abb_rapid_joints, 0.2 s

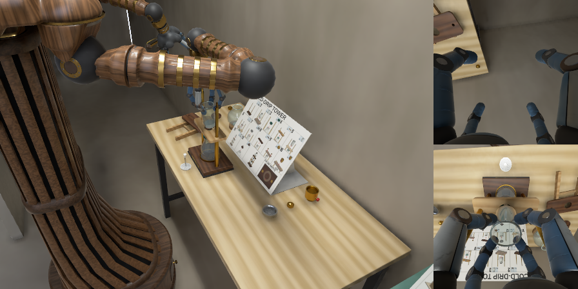R joints 30 85 -95 126 76 -90 51, 517 -16 1009, 12 -1 -99, 70 71 7, 52, tips 0 -36 178, 36 -1 177, 0 35 177, -35 0 177. L joints 90 96 -101 137 55 -72 8, 558 491 1052, 45 24 -86, -65 75 -13, 150, tips 0 86 179, 83 0 179, 0 -83 179, -83 0 179. Torso joints 372. Base. Camera 91 -1104 1642, 32 75 -58, 92 -39 0
T_ROB_R: MoveAbsJ [30.3,85.0,-95.5,126.4,76.0,-89.8,51.3], vmax, fine, tool0;
T_ROB_R: g_MoveTo 51.6;
T_ROB_R: Set_thumb [0.0,-35.9,177.6];
T_ROB_R: Set_index [36.1,-0.5,177.2];
T_ROB_R: Set_middle [0.3,35.3,177.4];
T_ROB_R: Set_ring [-35.2,-0.3,177.1];
T_ROB_L: MoveAbsJ [90.0,96.1,-101.4,136.8,54.7,-71.6,8.3], vmax, fine, tool0;
T_ROB_L: g_MoveTo 149.7;
T_ROB_L: Set_thumb [0.0,85.9,178.8];
T_ROB_L: Set_index [82.6,-0.2,178.6];
T_ROB_L: Set_middle [-0.1,-83.4,178.9];
T_ROB_L: Set_ring [-83.1,0.3,178.9];
Set_torso [371.6];
Set_base [0.0,0.0,0.0];

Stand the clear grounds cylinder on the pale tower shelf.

T_ROB_R: MoveAbsJ [30.3,84.5,-96.1,126.5,75.2,-89.6,51.4], vmax, fine, tool0;
T_ROB_R: g_MoveTo 36.7;
T_ROB_R: Set_thumb [0.0,-24.0,172.6];
T_ROB_R: Set_index [18.1,0.4,169.7];
T_ROB_R: Set_middle [0.3,17.3,169.9];
T_ROB_R: Set_ring [-17.2,-0.3,169.8];
T_ROB_L: g_MoveTo 135.9;
T_ROB_L: Set_thumb [0.0,80.9,178.8];
T_ROB_L: Set_index [69.6,-0.2,178.6];
T_ROB_L: Set_middle [-0.2,-71.4,178.9];
T_ROB_L: Set_ring [-71.1,0.3,178.9];
